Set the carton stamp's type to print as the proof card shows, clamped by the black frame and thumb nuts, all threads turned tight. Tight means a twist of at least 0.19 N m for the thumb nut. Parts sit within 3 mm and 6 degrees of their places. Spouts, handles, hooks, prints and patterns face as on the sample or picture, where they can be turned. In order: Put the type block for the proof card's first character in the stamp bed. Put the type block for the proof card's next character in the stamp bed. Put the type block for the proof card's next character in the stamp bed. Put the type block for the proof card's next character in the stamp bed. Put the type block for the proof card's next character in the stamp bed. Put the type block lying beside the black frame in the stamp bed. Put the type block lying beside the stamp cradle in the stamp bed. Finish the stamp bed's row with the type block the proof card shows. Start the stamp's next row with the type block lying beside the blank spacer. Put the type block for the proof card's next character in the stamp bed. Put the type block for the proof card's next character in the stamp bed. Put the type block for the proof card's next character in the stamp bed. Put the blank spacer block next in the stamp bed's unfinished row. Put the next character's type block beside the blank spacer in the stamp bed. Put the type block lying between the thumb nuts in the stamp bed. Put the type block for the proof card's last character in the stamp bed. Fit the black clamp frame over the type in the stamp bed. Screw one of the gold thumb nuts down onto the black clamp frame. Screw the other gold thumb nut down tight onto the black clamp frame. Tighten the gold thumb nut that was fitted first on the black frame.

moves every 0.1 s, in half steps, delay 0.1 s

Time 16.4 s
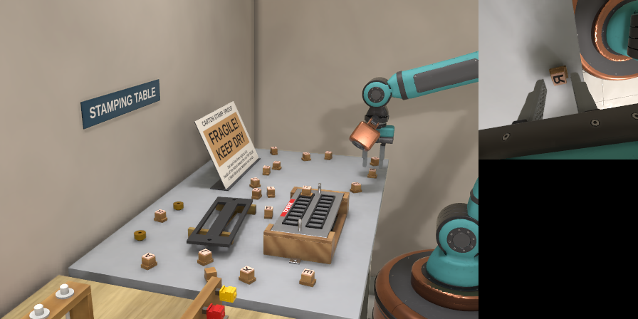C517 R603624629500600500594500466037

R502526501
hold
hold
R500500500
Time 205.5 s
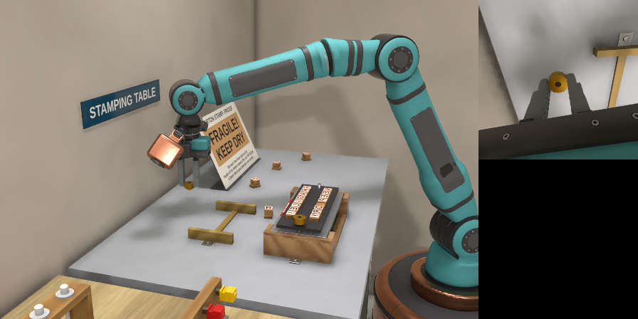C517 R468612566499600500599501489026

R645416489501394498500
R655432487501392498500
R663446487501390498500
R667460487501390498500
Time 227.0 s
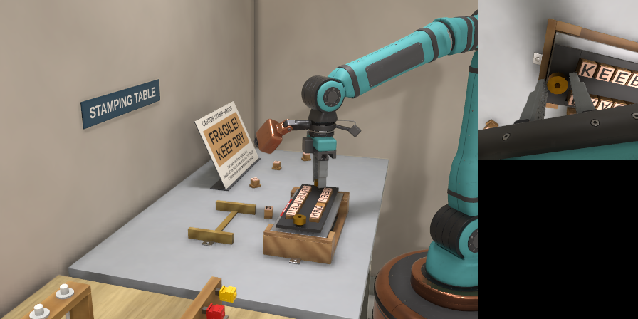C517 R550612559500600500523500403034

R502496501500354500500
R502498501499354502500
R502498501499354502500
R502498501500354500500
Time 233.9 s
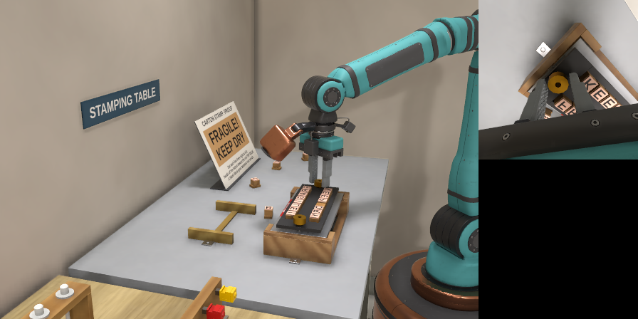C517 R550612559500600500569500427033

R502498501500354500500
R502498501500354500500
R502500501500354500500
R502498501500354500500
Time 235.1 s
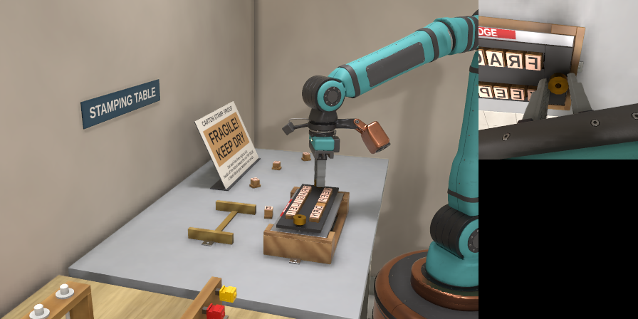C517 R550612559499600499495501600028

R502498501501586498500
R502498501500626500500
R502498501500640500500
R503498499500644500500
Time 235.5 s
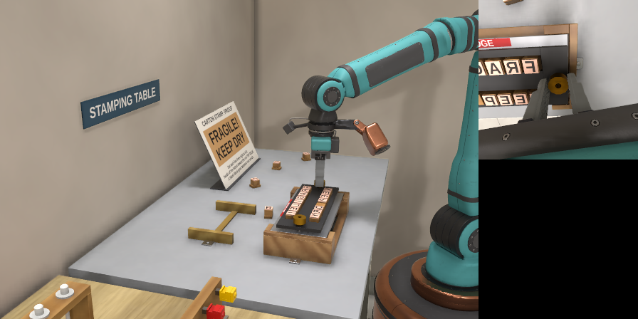C517 R550612559500600500525500597028

R503498499500646500500
R501498498500646500500
R501498498498646499500
R501498498498646499500
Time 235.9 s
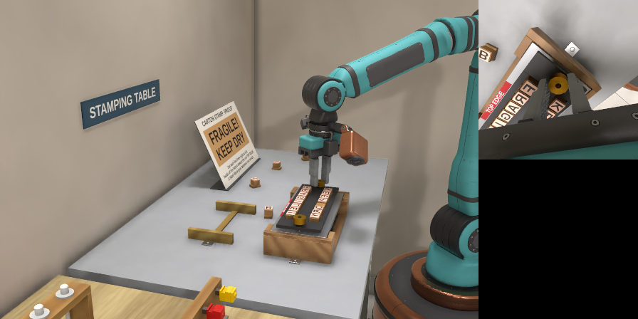C517 R550612559499600500588500547028

R501498498498646499500
R501498498498646499500
R501498498498646499500
R501496498498648499500
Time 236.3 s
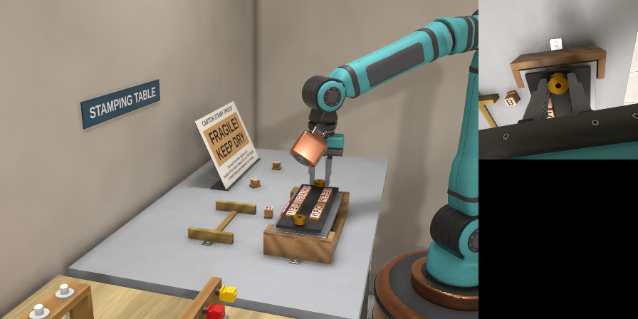C517 R550612559500600500594500467028

R501496498498648499500
R501496498498646499500
R501496498500646500500
R500496500500646500500
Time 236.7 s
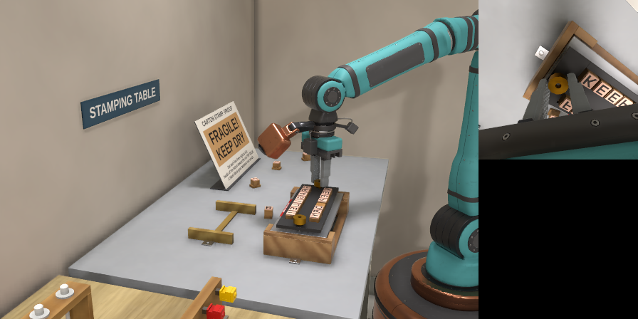C517 R550612559500600500538500408028

R500496500499646502500
R500496500499646502500
R500496500500646500500
R500496500500648500500
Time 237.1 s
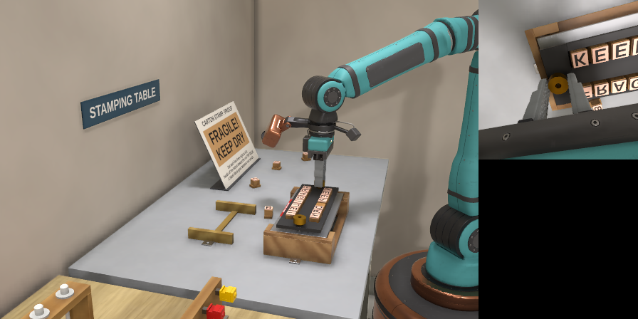C517 R550612559500600500458500409028

R500496500500648500500
R500496500500646500500
R500496500500646500500
R500496500500646500500
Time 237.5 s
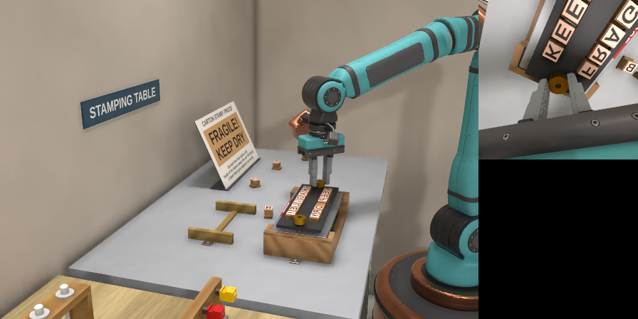C517 R550612559500600500404500471028

R502496501500646500500
R502496501498646499500
R502496501498640499500
R502496501500600500500
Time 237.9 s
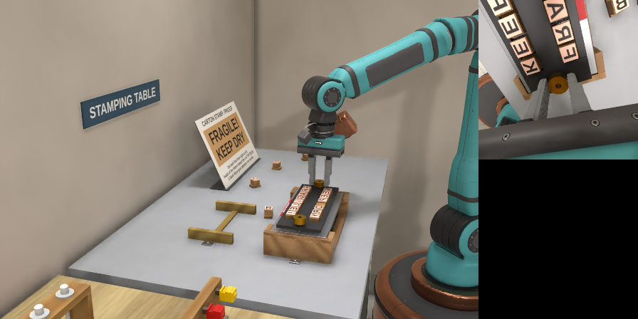C517 R550612559500600500414500551028

R502496501499556502500
hold
hold
hold
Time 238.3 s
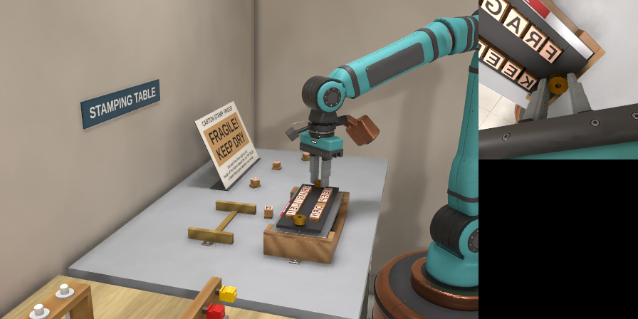C517 R550612559500600500444500583028

hold
R502496501500500500510
R502496501500492500506
R502496501500454500500
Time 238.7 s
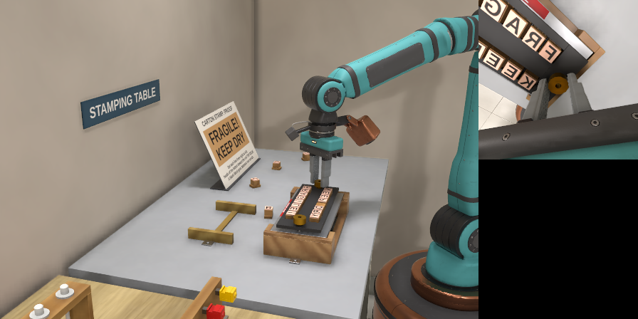C517 R550612559500600500445500583037

R500498500500410500500
R502498501500374500500
R502498501499360502500
R502498501499354502500
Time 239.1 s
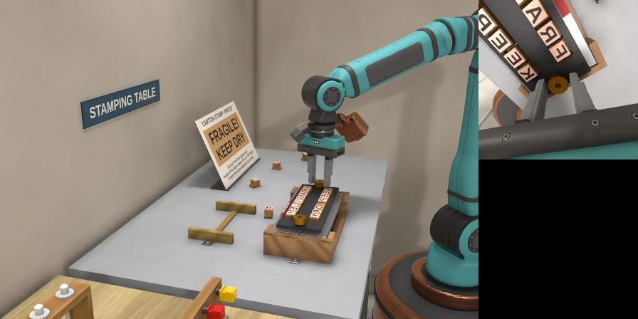C517 R550612559500600500417500556034

R502498501501354503500
R502498501501354503500
R502498501502354501500
R502498501502354501500
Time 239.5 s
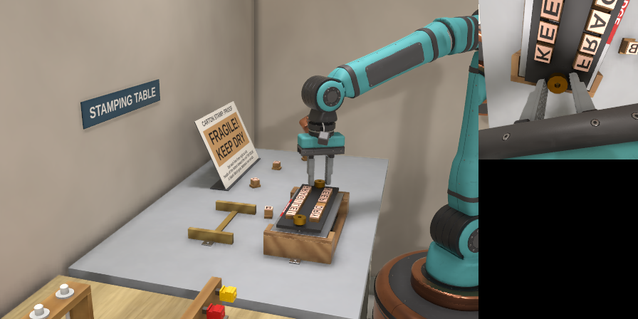C517 R550612559500600500403500476034

R502498501502352501500
R502498501499352502500
R502496501499354502500
R502496501499354502500
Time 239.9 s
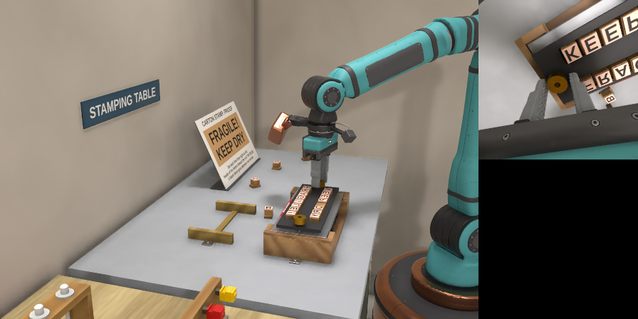C517 R550612559500600500453500412034

R502498501499354502500
R502498501499354502500
R502498501500354500500
R502498501500354500500
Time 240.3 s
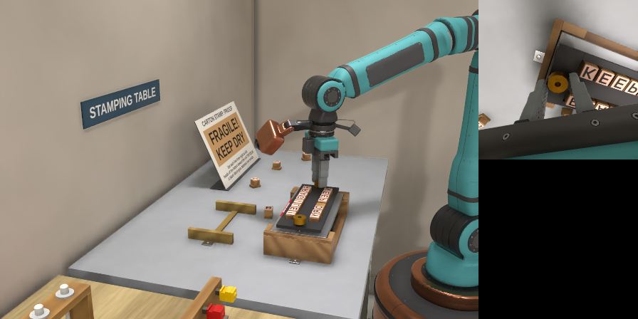C517 R550612559500600500533500406034

R502498501500354500500
R502498501500354500500
R502498501500354500500
R502498501500354500500
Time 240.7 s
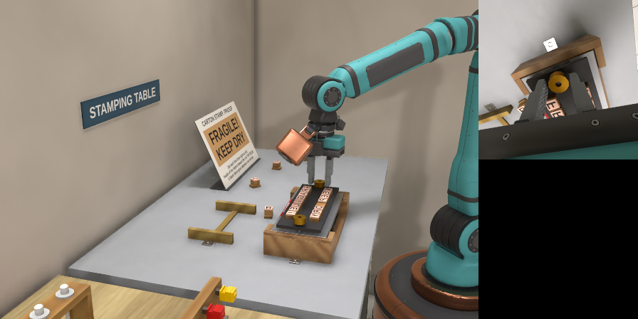C517 R550612559500600500592500461034

R502498501500354500500
R502498501500354500500
R502498501500352500500
R502498501500352500500
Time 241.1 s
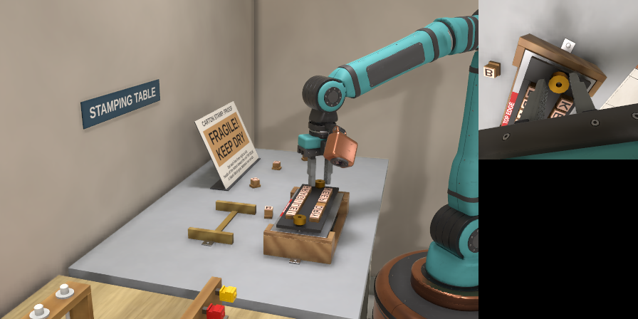C517 R550612559499600500591501542034

R502498501500354500500
R502498501500354500500
R502498501502362501493
R502498501503400499500
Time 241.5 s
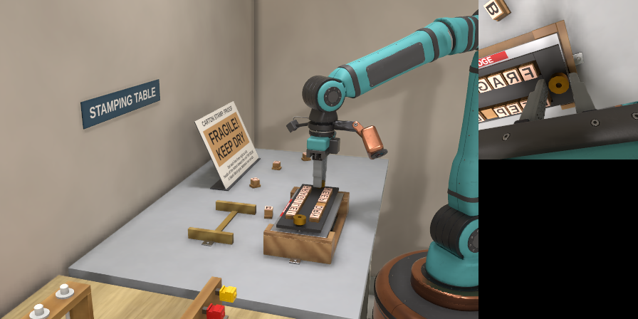C517 R550612559499600499529501596034

R502498501503452499493
R502498501501526498500
R502498501500586500500
R502498501500626500500
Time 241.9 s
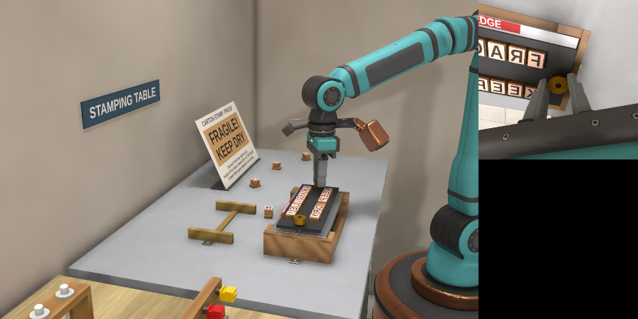C517 R550612559500600499492501600028

R502498501500640500500
R503498499500644500500
R503496499500646500500
R501496498498646499500
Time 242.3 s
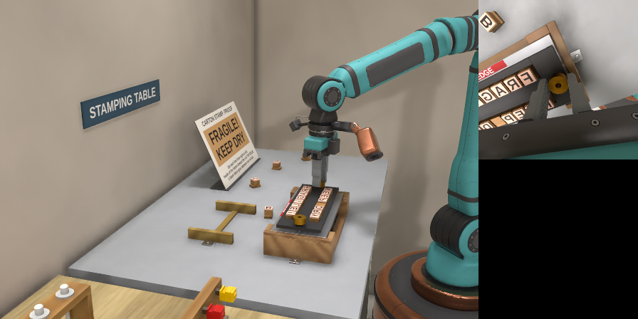C517 R550612559499600500562501579028

R501496498498646499500
R501496498498646499500
R501496498498646499500
R501496498498646499500
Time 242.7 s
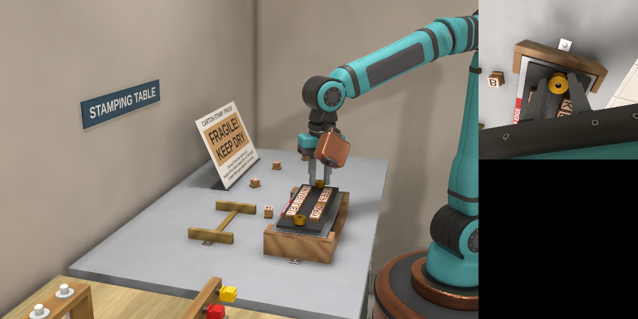C517 R550612559500600500600500507028

R501496498498646499500
R501496498498646499500
R501496498497648501500
R501496498497648501500
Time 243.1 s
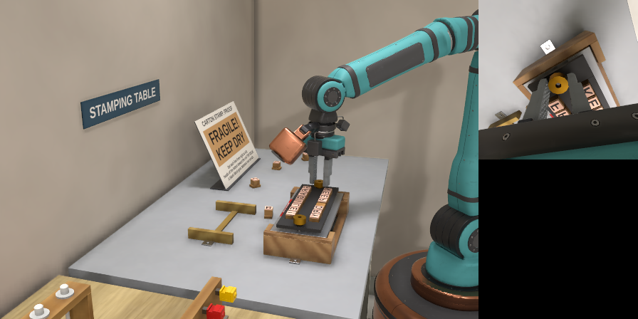C517 R550612559500600500573500431028

R501496498499648502500
R500496500500648500500
R500496500500644500500
R500496500500616500500
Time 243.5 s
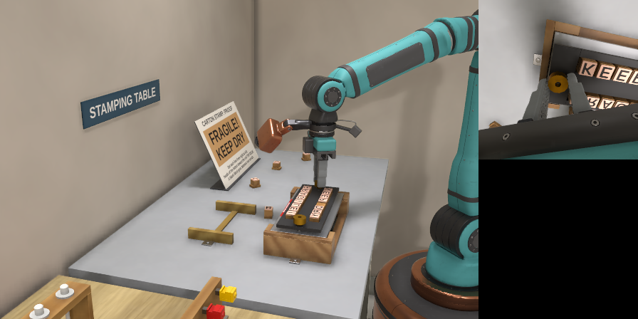C517 R550612559500600500498500400027

R501496498500586500500
R503498499500482500500
R503498499500458500500
hold
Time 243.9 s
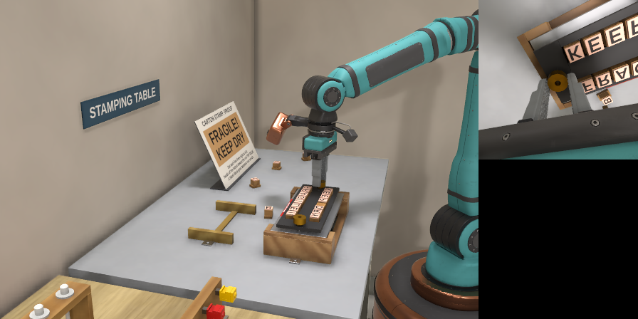C517 R550612559500600500451500413028

hold
R502498501500494500504
R502498501500504500500
R502498501500528500500
